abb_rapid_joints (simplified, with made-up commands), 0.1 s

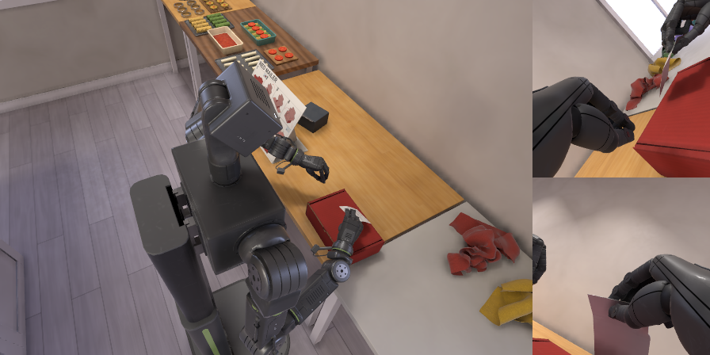R joints -14 7 -14 107 125 -28 -107, 445 -21 991, 63 69 -36, 38 13 92, 0, tips 13 36 104, 20 45 105, 6 44 106, -9 36 47, -18 35 43. L joints 25 67 -60 119 8 -5 48, 455 149 976, 38 -40 -83, -58 60 -56, 0, tips 12 -35 104, 18 -42 106, 4 -41 105, -10 -42 102, -23 -44 92. Torso joints 829. Base. Camera -66 -435 1884, 28 58 -77, 90 -43 1
T_ROB_R: MoveAbsJ [-13.9,7.3,-14.4,106.6,124.9,-28.3,-106.7], v10, fine, tool0;
T_ROB_R: g_MoveTo 0.0;
T_ROB_R: Set_thumb [12.5,36.0,104.2];
T_ROB_R: Set_index [20.4,45.1,104.9];
T_ROB_R: Set_middle [5.9,44.2,105.7];
T_ROB_R: Set_ring [-8.7,36.0,47.1];
T_ROB_R: Set_little [-18.2,34.9,42.8];
T_ROB_L: MoveAbsJ [25.0,66.8,-59.6,118.6,8.0,-5.1,48.0], v10, fine, tool0;
T_ROB_L: g_MoveTo 0.0;
T_ROB_L: Set_thumb [12.2,-34.7,104.1];
T_ROB_L: Set_index [17.8,-42.3,105.6];
T_ROB_L: Set_middle [3.7,-40.7,105.2];
T_ROB_L: Set_ring [-10.1,-41.9,101.9];
T_ROB_L: Set_little [-23.2,-44.2,92.0];
Set_torso [828.9];
Set_base [0.0,0.0,0.0];

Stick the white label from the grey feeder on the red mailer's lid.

T_ROB_R: MoveAbsJ [-14.1,6.7,-14.0,105.8,125.2,-29.3,-107.6], v40, fine, tool0;
T_ROB_R: g_MoveTo 0.2;
T_ROB_R: Set_thumb [12.8,46.5,100.2];
T_ROB_R: Set_index [18.8,39.7,103.5];
T_ROB_R: Set_middle [4.4,37.8,101.9];
T_ROB_R: Set_ring [-9.0,35.4,46.9];
T_ROB_R: Set_little [-17.9,34.9,42.7];
T_ROB_L: MoveAbsJ [25.0,66.8,-59.6,118.6,8.0,-5.2,48.0], v10, fine, tool0;
T_ROB_L: Set_thumb [12.5,-37.9,102.9];
T_ROB_L: Set_index [17.3,-39.4,104.6];
T_ROB_L: Set_middle [3.0,-40.1,104.2];
T_ROB_L: Set_ring [-10.1,-42.4,101.9];
T_ROB_L: Set_little [-23.1,-44.2,92.0];
Set_base [-0.1,0.0,0.0];
